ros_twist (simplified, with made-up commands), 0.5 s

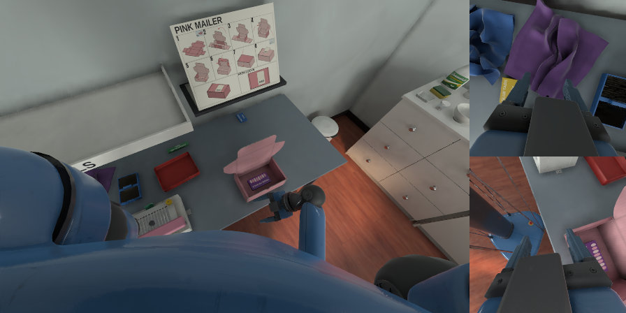R 276 -63 135, -14 65 -75, 89 42 20, 72. L 202 761 104, 26 36 -90, 61 -78 -14, 68. Base. Head 10 60. Camera 96 12 856, 49 9 -87, 17 -98 0

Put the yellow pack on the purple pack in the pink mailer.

right_twist: {linear: {x: 0.000, y: 0.000, z: 0.000}, angular: {x: 0.00, y: 0.00, z: 0.00}}
right_gripper: {position: 0.072}
left_twist: {linear: {x: -0.235, y: 0.064, z: -0.051}, angular: {x: -0.11, y: -0.25, z: -0.06}}
left_gripper: {position: 0.068}
cmd_vel: {linear: {x: 0.000, y: 0.000}, angular: {z: 0.000}}
head: {pan: 0.00, tilt: 0.00}
